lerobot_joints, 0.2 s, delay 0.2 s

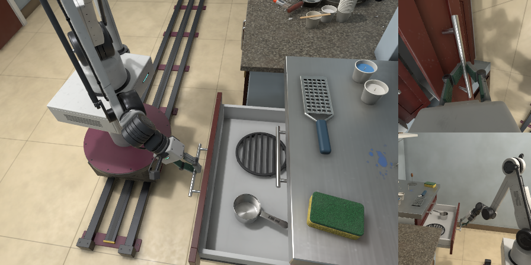R joints 44 33 164 32 68 -148, 509 -299 27, 61 8 -79, -78 -10 -62, 6. Torso joints 61. Base. Camera 699 -721 843, -22 56 -80, 96 28 -7
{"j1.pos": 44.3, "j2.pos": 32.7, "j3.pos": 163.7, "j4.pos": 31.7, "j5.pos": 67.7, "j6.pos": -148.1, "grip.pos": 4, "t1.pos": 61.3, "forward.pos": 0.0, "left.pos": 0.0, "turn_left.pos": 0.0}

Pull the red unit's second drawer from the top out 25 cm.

{"j1.pos": 44.7, "j2.pos": 32.0, "j3.pos": 163.5, "j4.pos": 31.7, "j5.pos": 67.9, "j6.pos": -148.4, "grip.pos": 27, "t1.pos": 61.3, "forward.pos": 0.0, "left.pos": 0.0, "turn_left.pos": 0.0}
